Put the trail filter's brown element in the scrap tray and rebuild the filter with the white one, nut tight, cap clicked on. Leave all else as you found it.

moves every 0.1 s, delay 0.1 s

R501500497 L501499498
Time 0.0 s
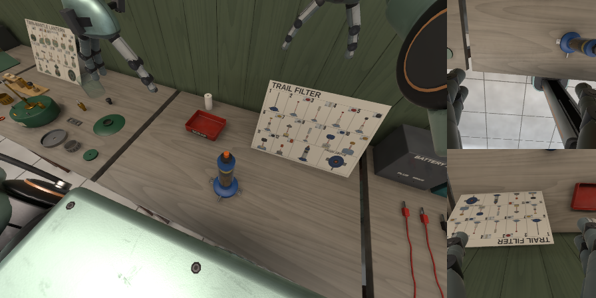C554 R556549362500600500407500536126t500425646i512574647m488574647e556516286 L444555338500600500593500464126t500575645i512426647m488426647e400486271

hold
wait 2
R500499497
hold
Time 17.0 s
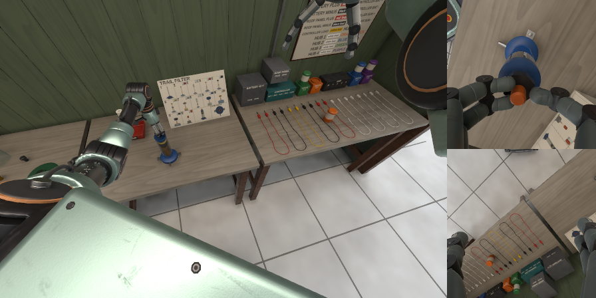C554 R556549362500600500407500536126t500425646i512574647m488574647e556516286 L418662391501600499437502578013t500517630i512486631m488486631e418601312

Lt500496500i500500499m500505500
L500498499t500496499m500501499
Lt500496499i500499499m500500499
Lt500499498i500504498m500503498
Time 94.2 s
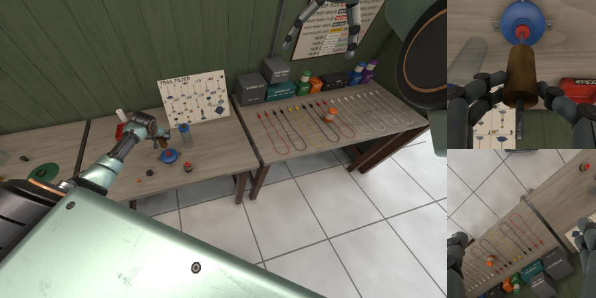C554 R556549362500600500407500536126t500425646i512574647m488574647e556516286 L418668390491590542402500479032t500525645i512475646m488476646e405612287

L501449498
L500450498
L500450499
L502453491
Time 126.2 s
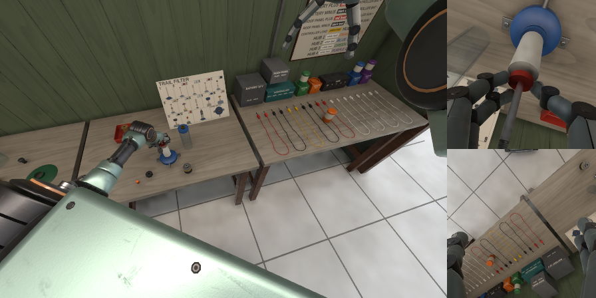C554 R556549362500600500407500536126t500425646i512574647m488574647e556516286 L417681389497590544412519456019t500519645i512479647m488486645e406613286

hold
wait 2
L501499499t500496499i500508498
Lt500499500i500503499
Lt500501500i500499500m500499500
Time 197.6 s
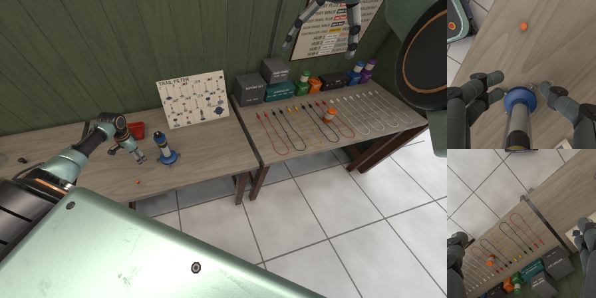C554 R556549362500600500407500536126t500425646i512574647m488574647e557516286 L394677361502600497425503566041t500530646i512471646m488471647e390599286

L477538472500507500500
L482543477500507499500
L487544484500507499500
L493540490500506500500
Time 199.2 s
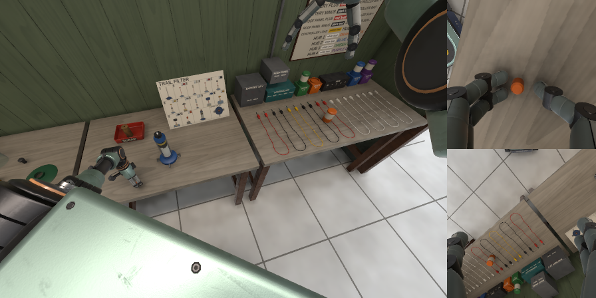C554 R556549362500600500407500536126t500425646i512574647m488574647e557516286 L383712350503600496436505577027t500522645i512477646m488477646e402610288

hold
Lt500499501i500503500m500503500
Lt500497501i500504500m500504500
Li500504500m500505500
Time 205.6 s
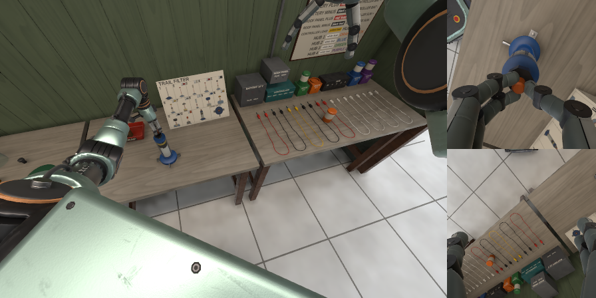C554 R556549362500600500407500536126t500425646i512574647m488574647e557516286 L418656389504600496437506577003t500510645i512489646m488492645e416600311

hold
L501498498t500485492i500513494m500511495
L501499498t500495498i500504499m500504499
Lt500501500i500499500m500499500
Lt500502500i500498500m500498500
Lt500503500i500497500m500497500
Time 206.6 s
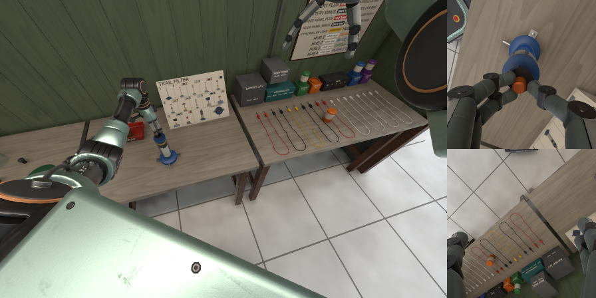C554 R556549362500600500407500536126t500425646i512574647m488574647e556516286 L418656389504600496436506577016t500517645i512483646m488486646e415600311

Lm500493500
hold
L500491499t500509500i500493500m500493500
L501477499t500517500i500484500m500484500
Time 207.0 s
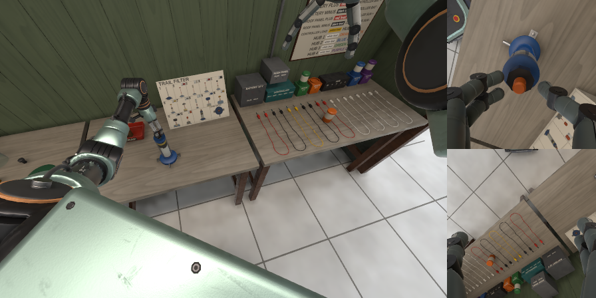C554 R556548362500600500407500536126t500425646i512574647m488574647e556516286 L418656389504600496436506577040t500528645i512471646m488472646e415600311

L503466494502500501500t500517500i500484500m500484500
L508463485505500503500t500511500
L513468476508500505500i500495500m500495500
L517475470511500507500
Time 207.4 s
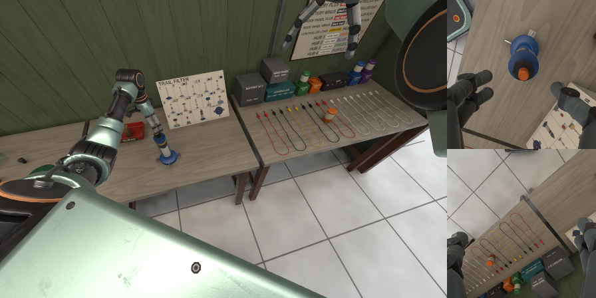C554 R556549362500600500407500536126t500425646i512574647m488574647e556516286 L419645387502600500436502577071t500545645i512456646m488457646e410600308

L520481466512500508500
L523482463513500508500
L523482464513500507500
L519484469511500506500
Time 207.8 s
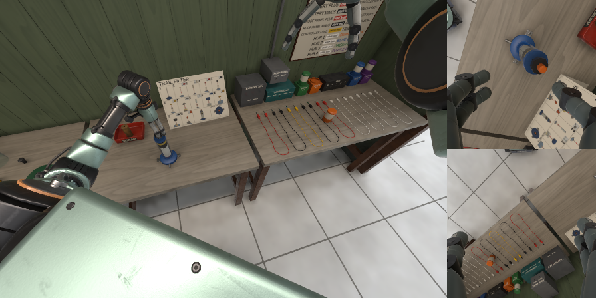C554 R556548362500600500407500536126t500425646i512574647m488574647e557516286 L427636375490598517438481576074t500546645i512455647m488455646e400602296

L513488478508500505500
L507493488504500503500
hold
hold
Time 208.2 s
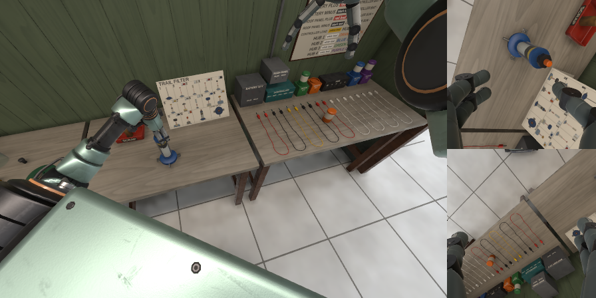C554 R556549362500600500407500536126t500425646i512574647m488574647e556516287 L433631366483594529440467572074t500546645i512455647m488455646e396603290

hold
L500499498
hold
L500499498
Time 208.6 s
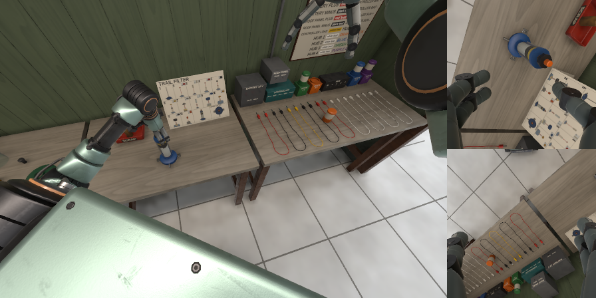C554 R556549362500600500407500536126t500425646i512574647m488574647e557516286 L433631366483594529440467573074t500546645i512455647m488455646e396604290

L499500498
hold
hold
hold
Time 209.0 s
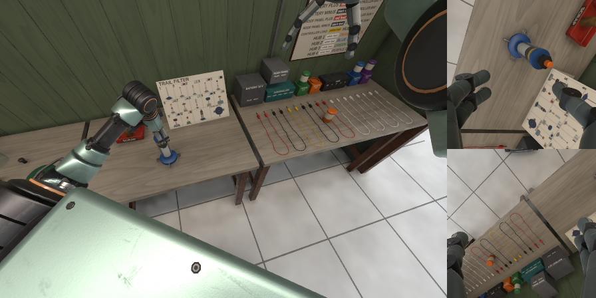C554 R556549362500600500407500536126t500425646i512574647m488574647e556516286 L432632366483594529440467573074t500546645i512455647m488455646e396603290

hold
hold
hold
hold
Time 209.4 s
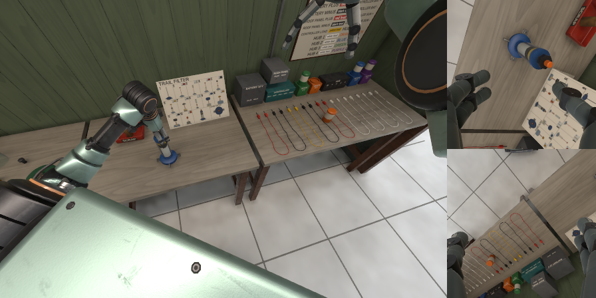C554 R556549362500600500407500536126t500425646i512574647m488574647e556516286 L432632366483594529440467573074t500546645i512455647m488455646e396603290

hold
hold
hold
hold
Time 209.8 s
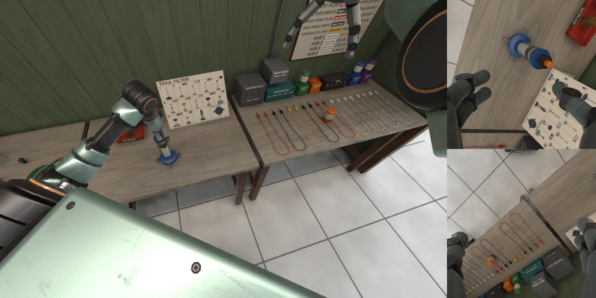C554 R556549362500600500407500536126t500425646i512574647m488574647e556516286 L432632366483594529440467573074t500546645i512455647m488455646e396603290

done
